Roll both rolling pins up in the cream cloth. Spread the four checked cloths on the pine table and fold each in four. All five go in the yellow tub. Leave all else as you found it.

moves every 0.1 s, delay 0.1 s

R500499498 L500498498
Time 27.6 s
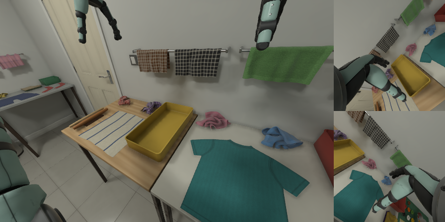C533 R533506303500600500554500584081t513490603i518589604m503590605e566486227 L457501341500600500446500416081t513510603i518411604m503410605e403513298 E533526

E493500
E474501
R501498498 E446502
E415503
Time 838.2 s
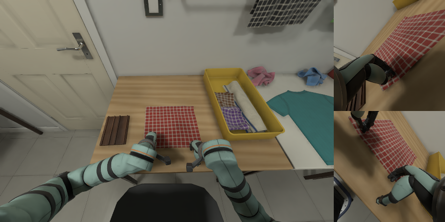C553 R528634288503597478487522597057t513505605i518575605m504574605e570627229 L483636302500600505499505400000t512458601i518457604m503454604e414618259 E500546

L500495498
L500494498
L500494498
L500494497
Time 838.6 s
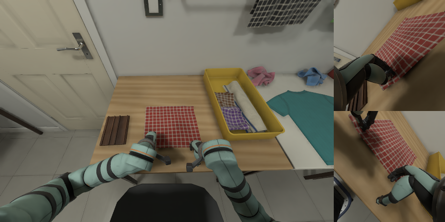C553 R528634288503597478487522597057t513505605i518575605m504574605e570627229 L483634302500600505499505400000t512458601i518457604m503454604e415619258 E500546

L500493497
L500492497
hold
hold
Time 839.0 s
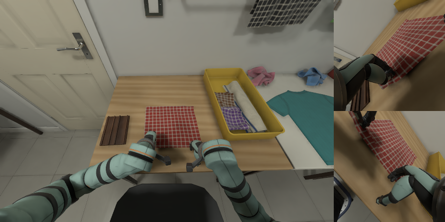C553 R528634288503597478487522597057t513505605i518575605m504574605e570627229 L483632301500600505499505400000t512458601i518457604m503454604e417620257 E500546

hold
L500498499
L500497498
L499495498501501500500
L499492498502503500500
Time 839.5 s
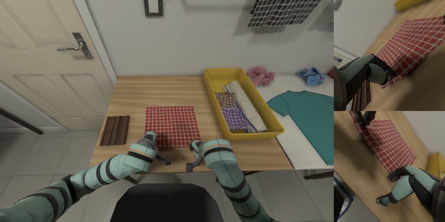C553 R528634288503597478487522597057t513505605i518575605m504574605e570627229 L483631301500600505499505400000t512458601i518457604m503454604e417620257 E500546

L499490498503504500500e493495507
L499489498504505500500e491494508
L499488498504505500500e491494507
L499488498504506499500
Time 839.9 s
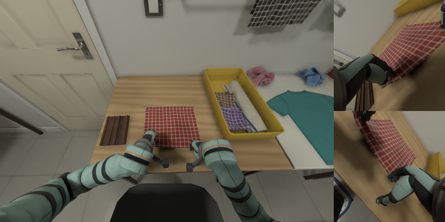C553 R528634288503597478487522597057t513505605i518575605m504574605e570627229 L483628300501600510493510401000t512458601i518457604m503454604e415618259 E500546

L499488499505507499500t505478487
L498488499505507500500
L498488500505507499500
L499490500504506499500e490494502
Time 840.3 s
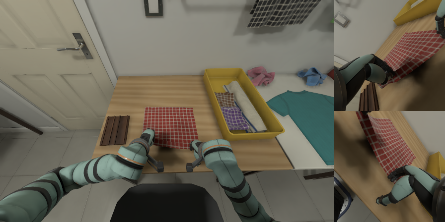C553 R528634288503597478487522597057t513505605i518575605m504574605e570627229 L482623300503599517484517403000t511457601i518457604m503454605e409614262 E500546

L500493499503504499500e503510484
L499496500e509516476
Lt506478486m501511494e507509486
R500498499
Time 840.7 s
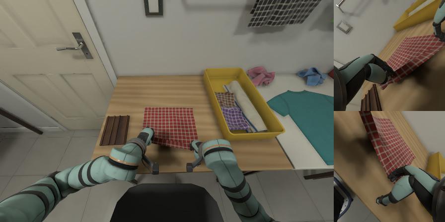C553 R528634288503597478487522597057t513505605i518575605m504574605e570627229 L482620300505598521478521405000t511457601i518458603m503454605e409616257 E500546

L500499499
Li499517491
Lm503510495
hold
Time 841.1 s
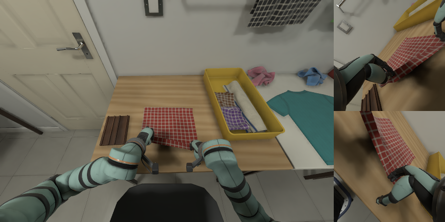C553 R528634288503597478487523597057t513505605i518575605m504574605e570627229 L482620301505598521478522405000t511456600i517458603m501455604e409617257 E500546

hold
hold
hold
R501495498t500498499i500499500m500499500e501499502 Lm501511494
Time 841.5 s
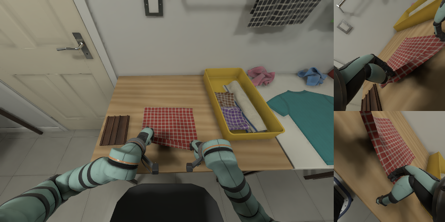C553 R528634288503597478487522597057t513505605i518575605m504574605e570627229 L482620301505598521478522405000t511456600i517459603m503454605e409617257 E500546

R502491498t500500499i500497501e499500504
R501489499t500509500i500492501m500496500e494501505
R499489501501501500500t500503500i500497500m500498500e489502506
R497489506t500505500i500498500m500498500e484501507
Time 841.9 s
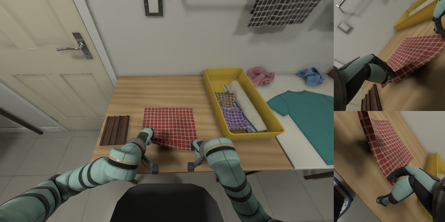C553 R528631287503598478487522597051t513508605i518570606m504572605e569627230 L481620301505598521478522405000t512456600i517459603m505454605e409617257 E500546

R495490510501502500500t500499500i500502500e480501509
R493492511501502500500i500501500e484500511
R492495511501502500500e489500513
R492497511501502500500e495499514
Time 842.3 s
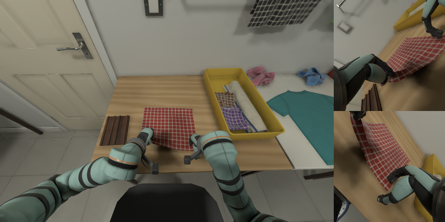C553 R526627292502598479490521597050t513508605i518571606m504571605e562628234 L482620301505598521478522405000t511456600i517460603m505453606e409617257 E500546

R491499511502502500500m500499500e498498514
R490499511e500498514
R489500510502501500500
R489500510
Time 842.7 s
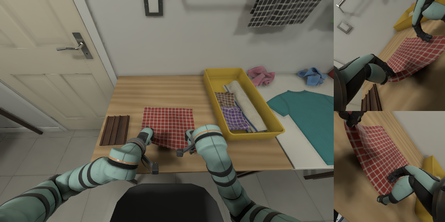C553 R521627298502598481492519598050t513508605i518571606m504571605e560627239 L482620300505598521478522405000t511456600i517461603m505452606e409617256 E500546

R489500508501501501500
R489501505501501501500
R490502503
R491505501
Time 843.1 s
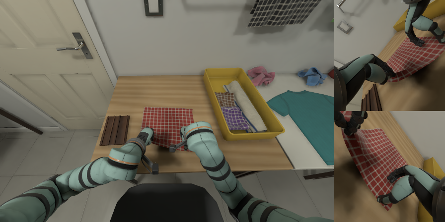C553 R516628301501598482494518598050t513508605i518571606m504570605e559626244 L482620300505598521478522405000t511456600i517461603m505452606e409617256 E500546

R493509499t500501500i500499500
R495511497t500504500i500498500m500498500
R497510495t500502500i500499500
R498507491t500503500i500498500
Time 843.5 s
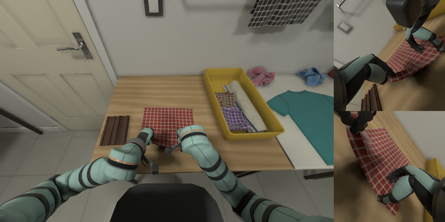C553 R513633301501598483494518598047t513510605i518570606m504570605e562626246 L482620300505598521478522405000t511456600i517461603m505452606e409617256 E500546

R499503488t501511499i500493499m500496499e507500494
R500500488t500502500i500496500m500497500
R501499491t500509499i500495499m500496499
R501499495t499497500i500501500m500499500
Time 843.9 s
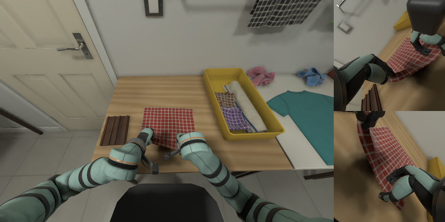C553 R513635297501598483494517598037t513515604i518565605m504566605e565626243 L482620301505598521478522405000t511456600i517461603m505452606e409617257 E500546

hold
hold
hold
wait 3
R501499499
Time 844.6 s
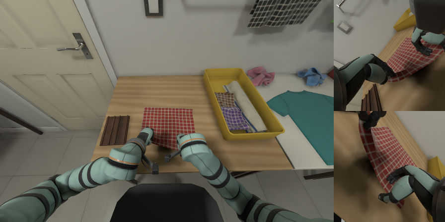C553 R513635296501598483494518598040t512513604i518566605m504565605e565626242 L482620301505598521478522405000t511456600i517461603m505452606e409617257 E500546

hold
hold
hold
R500496499 L501498500500500501500
R501493500 L501497501499499501500
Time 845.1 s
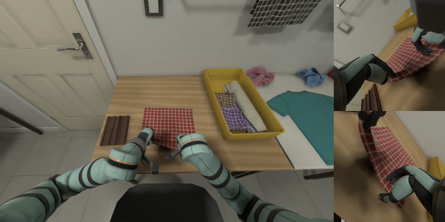C553 R513635296501598482494518598040t512513604i518566605m504565605e565626242 L482620301505598521478522405000t511456600i517461603m505452606e409617257 E500546

R501490500 L501496501498499501500
R501489501 L501495502497499501500
R502489502 L501494502497500501500
R503489502501500500500m500501500 L501494502498500501500
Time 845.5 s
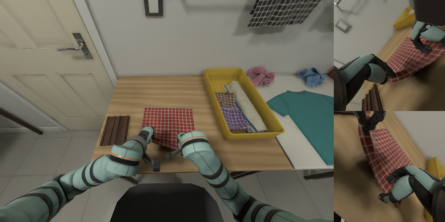C553 R514632296501598482494518598040t512513604i518566605m504565605e561627242 L482619301504598518479518404000t511456600i517461603m505452606e413618257 E500546

R505490503 L502494503498500501500
R506490504501500500500t500499500 L502493503498500500500
R507490505502500499500 L502492503498500500500
R507492505502500500500i500501500m500501500 L503491503498500501500
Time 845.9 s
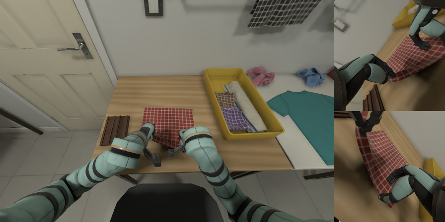C553 R516628298501599483494517598040t512513604i518566605m504566605e558627242 L482617303503599514478514403000t511456600i517461603m505452606e418619258 E500546

R508494506502500500500 L503492504498500501500
R508495506t501499500e508499507 L503492504498500501500
R508496505502500500500 L502491504498499501500
R508497505 L502492505498500500500
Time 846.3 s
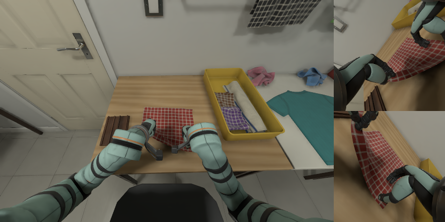C553 R519625301501599486494514599042t512512604i518567605m504567605e559626244 L483614305502599511478511403000t511456600i517461603m505452606e425621259 E500546

R508498505501500500500t500499500e513498507 L503492506498500500500e512498509
R508499505501501500500i500501500e517497509 L503491506498500501500e512497511
R509498506502500500500 L504491506497500501500e513497510
R509498506 L504491506e512496510
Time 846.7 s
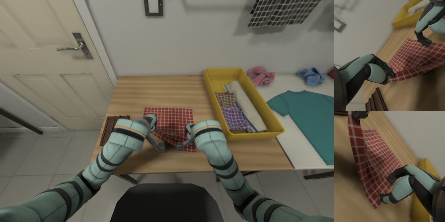C553 R523625304501599488494512599043t513512604i518567605m504567605e565625247 L485610308501600507478507403000t511456600i517461603m505452606e431620262 E500546

R508498504 L503493505499500500500e507496509
R505499502501500500500 L501494504499500500500e504496508
R502499501 Le502497505
L500498499
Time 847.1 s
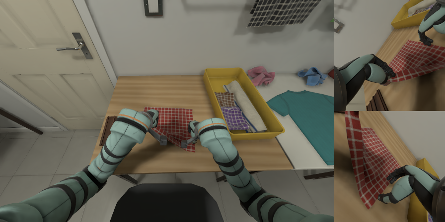C553 R526625306501599490494510599043t513511604i518567605m504567605e570624248 L486608310500600504478504403000t511456600i517461603m505452606e435619265 E500546

R500498499
hold
hold
hold
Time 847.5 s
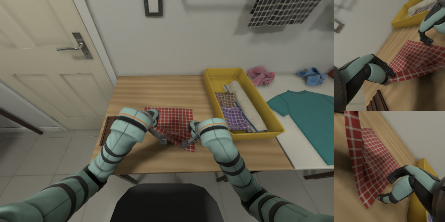C553 R526624306501599490494510599043t513511604i518567605m504567605e570624248 L486607310500600504478504403000t511456600i517461603m505452606e435619265 E500546

L500501500499499500500e494497504
R501498498499500500500t500501500 L500504500e488495507
R501498497i500499500 L499506501499500500500
R501499496499500500500i500500501 L498507502
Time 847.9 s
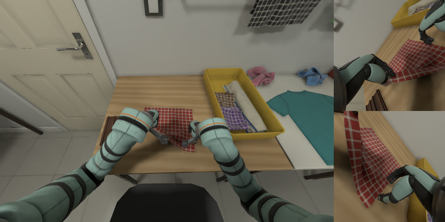C553 R526624306501599489494511599043t513512604i518567605m504567605e570624248 L486609311500600503479503402000t511456600i517461603m505452606e432618267 E500546

R501499496498500500500t500505500i500497500m500499500 L499508501499500500500
R501498496t500501500i500498500e500499501 L499508501498500500500
R501498496499500500500t500504500i500497500e502499501 L499508502498500500500
R501499496498500500500t500499500i500499500m500499500e498500500 L499508502498500500500
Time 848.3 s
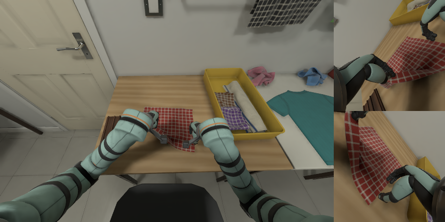C553 R527624304501599487494513599039t513514604i518565605m504566605e569624247 L485613312500600501479501402000t511456600i517461603m505452606e428617268 E500546

R500500495498500500500e499500500 L499508502498500500500
R501500495498500499500t500499500m500499500e501500500 L498507502498500501500
R501500495 L498507502498499501500
R501501495498500500500t500501500m500499500 L498508502
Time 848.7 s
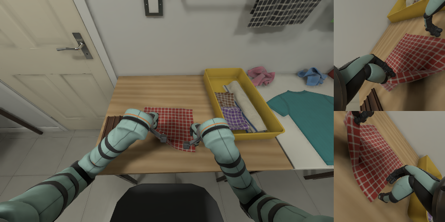C553 R527625303501599484494516598038t513514604i518564605m504565605e569625247 L485618313499600497479497402000t511456600i517461603m505452606e425616268 E500546

R501502494498500500500t500504500i500497500e500501498 L498508503498499500500
R501502494498500500500t500502500i500499500m500498500e503500500 L498507503498499500500
R500502494498501500500t500503500i500498500m500499500e502500498 L499507504498499500500
R500503494498501500500t500507499i500495499m500497500 L498507504498499501500
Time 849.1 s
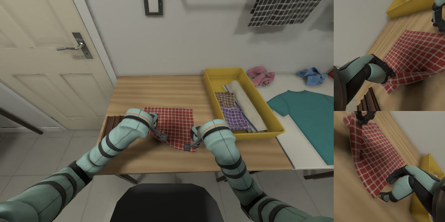C553 R528626300501598481494519598035t513516604i518563605m504564605e570625245 L484621314499600495480494402000t511456600i517461603m505452606e423616268 E500546

R501504493497501500500t499500500i500499500m500501500 L498507504498499501500
R501505493497501500500t500504499i500497499m500498500 L498506504497499500500
R500504495t500498500i500501500 L498504503
R500503496499500499500 L499503502499500500500
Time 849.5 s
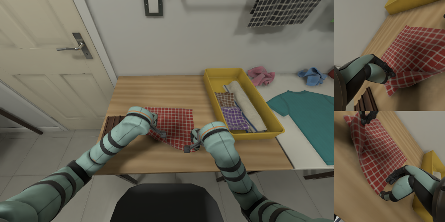C553 R528629298501597477495523597029t513519604i518560605m504563605e569625243 L483625317498600490482490402000t511456600i517461603m505452606e422615268 E500546

L499501501
hold
R500499499
hold
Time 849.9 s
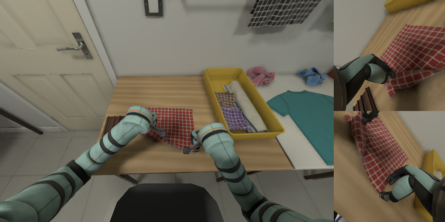C553 R528630297502597476496524597030t513518604i518561605m504561605e569626242 L483626317498599490482490402000t511456600i517461603m505452606e422615268 E500546

hold
R499498498499501500500t500498500i500502500m500501500e499500501
R497499496498502500500t500496500i500504500m500503500e497500502
R495499495498502500500e495501500 L500499499
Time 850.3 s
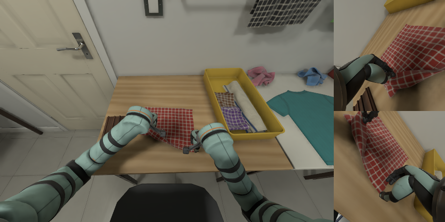C553 R528630297501597475497525597032t513517604i518562605m504562605e569626242 L483626317498599490482490402000t511456600i517461603m505452606e422615268 E500546

R494500494498502500500t500497500i500503500m500503500e495501501
R494500494499503500500t500497500i500503500m500503500e510497510
R495501495498503500500t500497500e523491520
R496502495498503500500t500497500i500503500m500503500e522490520
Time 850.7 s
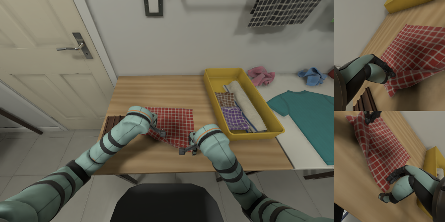C553 R525630294500596473500527596040t513513604i518566605m504566605e570625244 L483626317498599490482490402000t511456600i517461603m505452606e422615268 E500546

R497502496498503500500t500497500e516492514
R497503496498502501500t500497500i500503500m500503500e510495509
R497503496499502501500e507497505
R498504497499502500500e506498504
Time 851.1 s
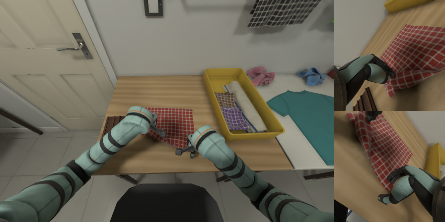C553 R523632293499595470504530595046t512510604i518569605m504569605e577622250 L483626317498599490482490402000t511456600i517461603m505452606e422615268 E500546

R499503499e506497504
R500501499500501500500e504498503
hold
hold
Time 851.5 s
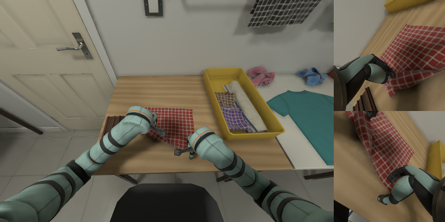C553 R523634292498595470506530595047t512509604i518569605m504569605e579621252 L483626317498599490482490402000t511456600i517461603m505452606e422615268 E500546

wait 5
R500499499
hold
R500499500
R500499501
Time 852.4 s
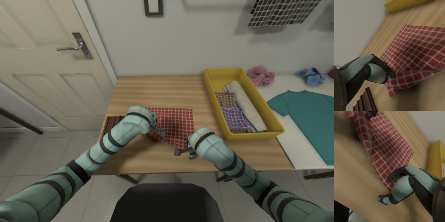C553 R523634292498595470506530595047t512509604i518570605m504569605e580621251 L483626317498599490482490402000t511456600i517461603m505452606e422615268 E500546

R500499502
R500498502i500501501
R500499502
R500499503
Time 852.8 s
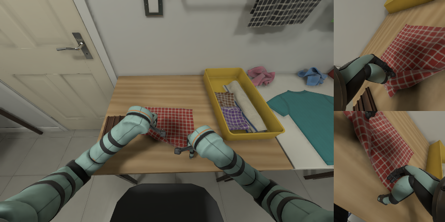C553 R523634294498595470506530595047t512509604i518569605m504569605e580620252 L483626317498599490482490402000t511456600i517461603m505452606e422615268 E500546

R501499504
R501500504
R501499505i500503500
R501499506i500504500
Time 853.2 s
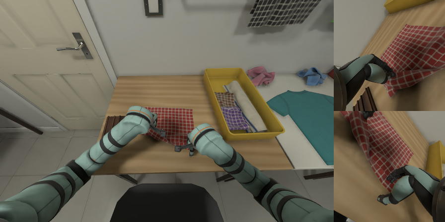C553 R524634296498595470506530595046t512509604i518567606m504569605e580620253 L483626317498599490482490402000t511456600i517461603m505452606e422615268 E500546

R501499506
R501499506i500505499
R501500507
R501499508
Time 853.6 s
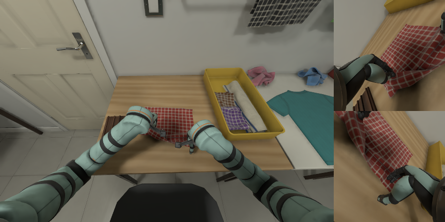C553 R524634299498595470506530595047t512509604i518569605m504569605e580619255 L483626317498599490482490402000t511456600i517461603m505452606e422615268 E500546

R500499506i500504500
hold
R500499500
Ri500503501
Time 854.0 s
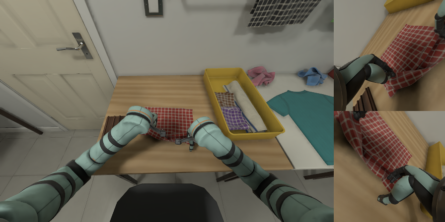C553 R524634301498595470506530595048t512509604i518571605m504569605e580618257 L483626317498599490482490402000t511456600i517461603m505452606e422615268 E500546

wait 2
Ri500502500
hold
R500500498
R501499496
R501499494
R501500492
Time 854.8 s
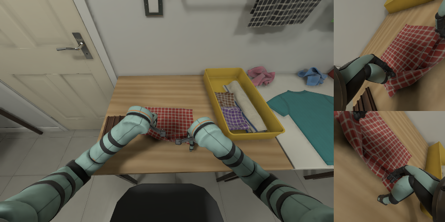C553 R524634301498595470506530595048t512509604i518571605m504569605e580619257 L483626317498599490482490402000t511456600i517461603m505452606e422615268 E500546

R500500491
R500500491i500499500
R501500490
R501499490
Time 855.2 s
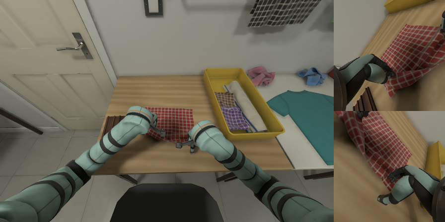C553 R525634298498595470506530595049t512509604i518572605m504570605e581619255 L483626317498599490482490402000t511456600i517461603m505452606e422615268 E500546

R501499490i500499500
R501500491i501498500
R500500492
R500499492
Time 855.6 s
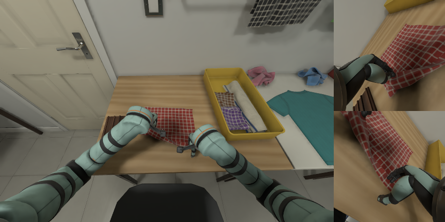C553 R525634294498595470506530595048t512509604i518571605m504570605e582620252 L483626317498599490482490402000t511456600i517461603m505452606e422615268 E500546

R500499493
R500500495i499499500
R500500496
R500499497
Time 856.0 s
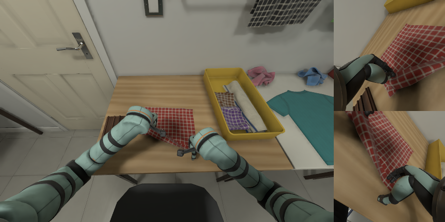C553 R525634292498595470506530595048t512509604i518570605m504569605e582620251 L483626317498599490482490402000t511456600i517461603m505452606e422615268 E500546

Ri500500501
R500499499
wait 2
Ri500501500
R500498499 L500498500500501500500
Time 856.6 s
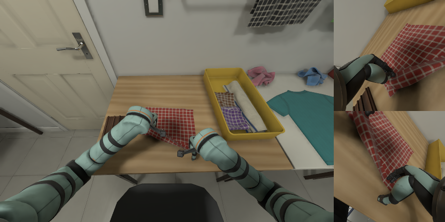C553 R525634291498595470506530595047t512509604i518569606m504570605e582620250 L483626317498599490482490402000t511456600i517461603m505452606e422615268 E500546

R500494499e504495508 L499498500500503500500
R499490500500499500500i500501499e507491516 L499499501500505500500
R498487502500497500500e507489521 L499499502500507500500
R496486504500495500500e506488523 L498498502500508500500
